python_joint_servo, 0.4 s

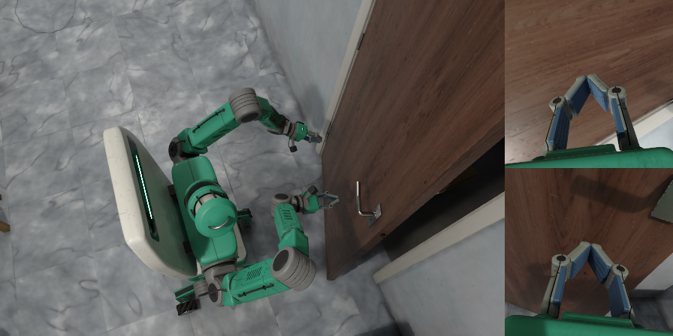R joints 149 12 52 130 52 79 -48, 507 -116 903, 97 -14 -21, -14 -99 1, 0. L joints 141 -7 -7 119 -37 52 -67, 606 214 736, 82 -40 -41, -37 17 -91, 0. Torso joints 11. Base. Camera 51 -498 2311, 13 39 -91, 95 -32 0
right.servo_j([2.605, 0.204, 0.901, 2.277, 0.914, 1.387, -0.840])
right.gripper.move(0.000)
left.servo_j([2.458, -0.118, -0.115, 2.085, -0.643, 0.911, -1.172])
left.gripper.move(0.000)
torso.move(0.011)
base.move(0.000, 0.000, 0.000)

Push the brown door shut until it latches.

right.servo_j([2.717, 0.272, 1.041, 2.130, 1.164, 1.448, -1.102])
left.servo_j([2.456, -0.119, -0.115, 2.084, -0.642, 0.910, -1.172])
